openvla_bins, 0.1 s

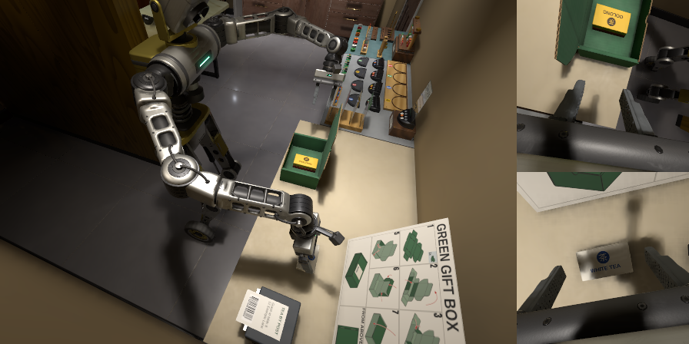R 161 230 691, 31 68 67, -33 73 -59, 110. L 261 -285 961, -16 89 44, -95 -25 17, 49. Base. Camera 1574, 2 -63 -78

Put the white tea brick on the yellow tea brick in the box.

128 130 131 128 128 128 254 128 128 128 128 128 128 114 128 128 128
